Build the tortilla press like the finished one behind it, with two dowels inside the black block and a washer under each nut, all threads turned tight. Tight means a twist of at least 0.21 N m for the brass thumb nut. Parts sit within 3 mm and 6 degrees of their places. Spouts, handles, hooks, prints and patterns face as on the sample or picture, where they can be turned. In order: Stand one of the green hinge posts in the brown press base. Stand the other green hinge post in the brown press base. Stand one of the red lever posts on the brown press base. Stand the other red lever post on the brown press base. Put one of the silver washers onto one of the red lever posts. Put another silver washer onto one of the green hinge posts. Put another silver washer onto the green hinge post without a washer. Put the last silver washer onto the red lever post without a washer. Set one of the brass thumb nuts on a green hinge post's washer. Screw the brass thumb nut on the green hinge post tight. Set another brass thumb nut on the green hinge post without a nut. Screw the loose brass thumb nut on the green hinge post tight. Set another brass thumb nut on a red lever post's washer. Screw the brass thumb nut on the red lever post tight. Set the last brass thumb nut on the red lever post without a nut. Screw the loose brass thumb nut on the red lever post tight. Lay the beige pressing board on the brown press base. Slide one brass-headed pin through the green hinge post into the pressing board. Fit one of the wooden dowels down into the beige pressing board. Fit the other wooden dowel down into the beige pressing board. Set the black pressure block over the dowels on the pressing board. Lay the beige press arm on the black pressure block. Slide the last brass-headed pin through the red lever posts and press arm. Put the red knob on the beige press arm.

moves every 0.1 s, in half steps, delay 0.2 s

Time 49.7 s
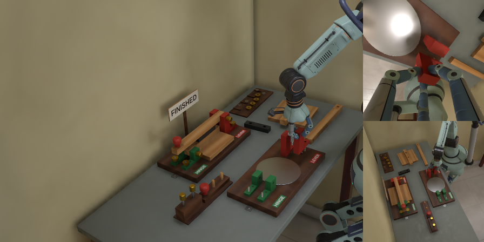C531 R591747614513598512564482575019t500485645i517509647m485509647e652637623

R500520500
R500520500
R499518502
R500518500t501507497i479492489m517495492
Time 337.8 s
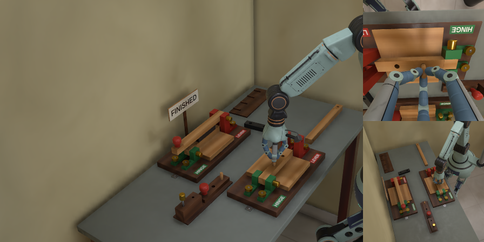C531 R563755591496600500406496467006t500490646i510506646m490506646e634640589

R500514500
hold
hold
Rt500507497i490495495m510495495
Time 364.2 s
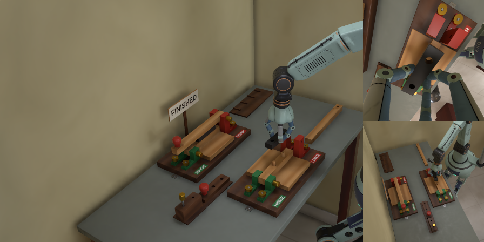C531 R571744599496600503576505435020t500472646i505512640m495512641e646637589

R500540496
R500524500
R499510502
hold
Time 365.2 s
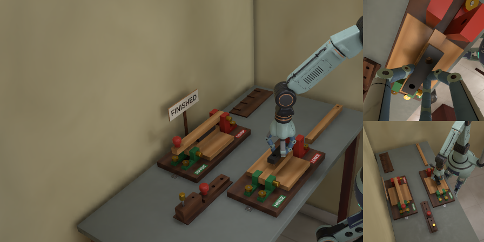C531 R571754597497600503578504437020t500472646i505512640m495512641e640638589

R500504500
R500504500
R500512500
R500518500
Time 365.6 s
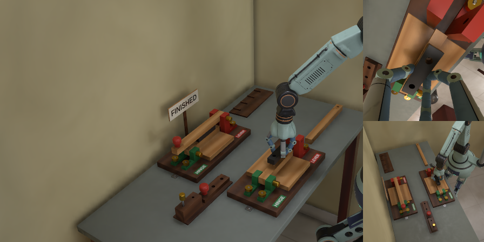C531 R571755597494600503578507437020t500472646i505512640m495512641e641638589

R500520500
R500522500
R503522499
R503522499
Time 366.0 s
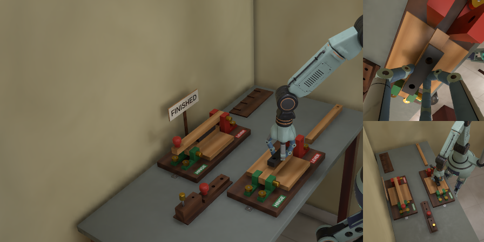C531 R571759597494600503577507437020t500472646i505512640m495512641e638638589

hold
Ri482481483
R500508500
R500504500
R500502500
R500500500
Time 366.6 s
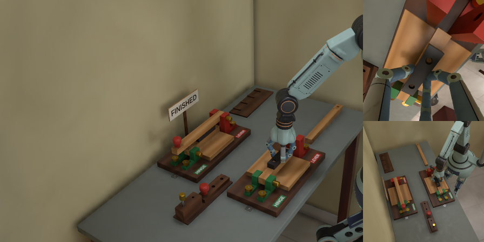C531 R571760597494600503577507437020t500472646i505512640m495512641e637639589

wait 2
Rt500518493i490490492m511490492
Rt500499500i499500500m501500500
Rt500498500i502501500m498501500
Rt500496500i503502500m497502500
Rt500490500i514506503m485506503
R500500500t500487500i519507504m481508504
Rt500493500i520505505m480505504
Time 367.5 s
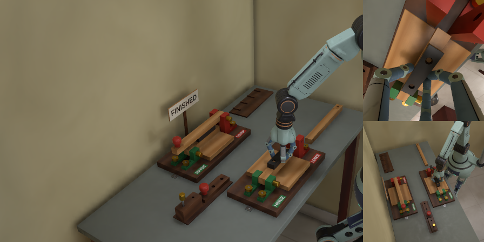C531 R571761597494600503578507437030t500466646i510515641m489515642e637639589

Rt500501500i514502503m486502502
Ri509500502m492500501
Rm496500501
R500486500
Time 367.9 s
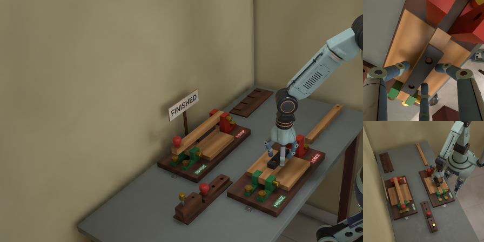C531 R571760597494600503578507437057t500461647i530519646m470519646e637639589

R502464501
R506442506i501500500m499500500
R513426517500502500500
R525432535500516500500
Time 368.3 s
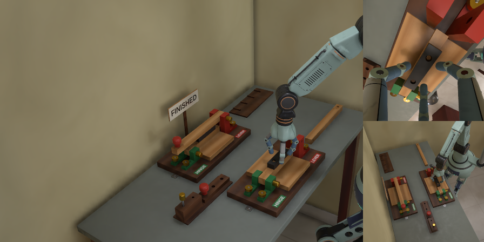C531 R571753597494600503577507437059t500462647i532519647m468519646e643637589

R543454558501536498500
R556480576499554497500
R562500582499570497500
R558510580499578497500
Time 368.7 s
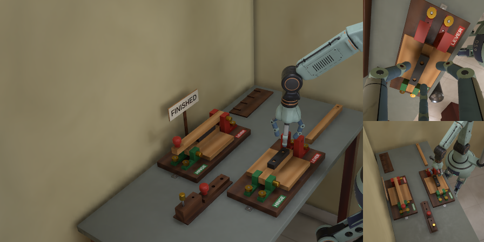C531 R580742609495600504559506420060t500462647i533519647m467519646e654635586

R556512576499580497500
R553510574499582497500
R549510569501582498500
R548512566501582498500
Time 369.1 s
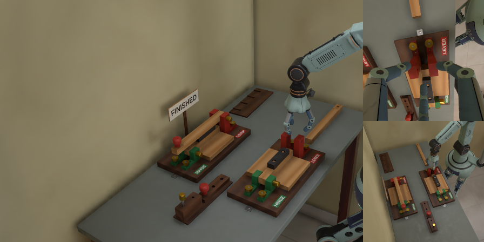C531 R592744626499600504503504400060t500462647i533519647m467519646e654635584

R547512563498582499500
R544510561500580500500
R544508561500580500500
R544508561500580500500
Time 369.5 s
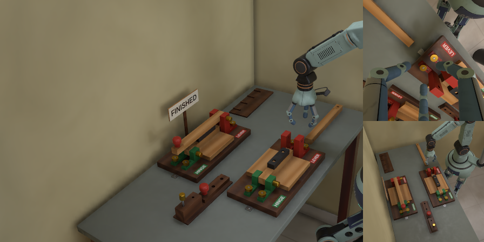C531 R603747641500600502444502417060t500462647i533519647m467519646e650636585

R546510562500580500500
R546510562500580500500
R549508564500580500500
R550508567500580500500
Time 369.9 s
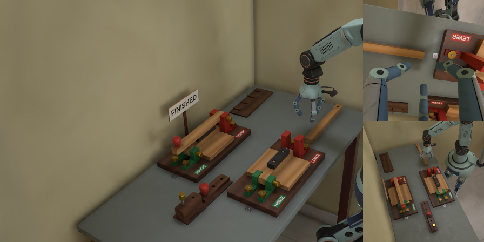C531 R612748654500600501406501465060t500462647i533519647m467519646e645637591

R552510571500580500500
R554514575500578500500
R559520578501576498500
R555532573503566499500
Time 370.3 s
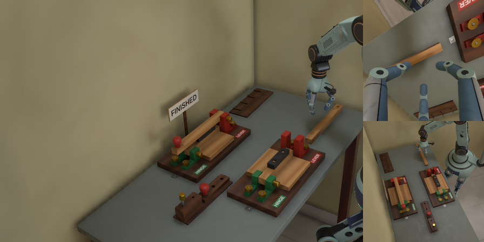C531 R624751670499600499403500526060t500462647i533519647m467519646e642639602

R545552560503554499500
R529564540503534499500
R513564520502514501500
R506558506500504500500
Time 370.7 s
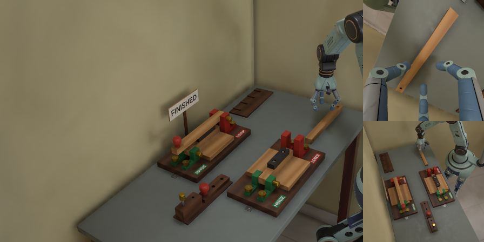C531 R634761684499600500422499562060t500462647i533519647m467519646e641643617

R502548501
R498532499
R498516499
hold
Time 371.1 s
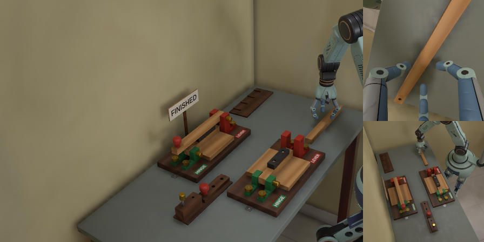C531 R634771685499600500423500563060t500462647i533519647m467519646e639646625

R500502500
hold
hold
hold
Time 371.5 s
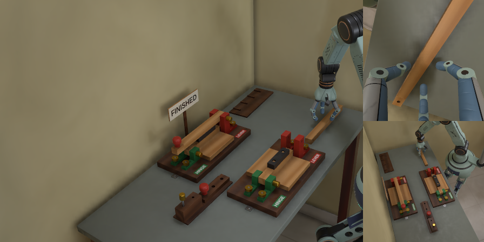C531 R634772685499600500423499563060t500462647i533519647m467519646e639647626

hold
R500510500501500498500
R498522499
R498526499
R501526498
R500520500
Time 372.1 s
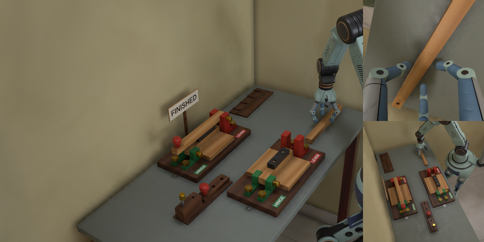C531 R634775684500600500423500563060t500462647i533519647m467519646e638648628

R500516500
hold
R500502500
hold
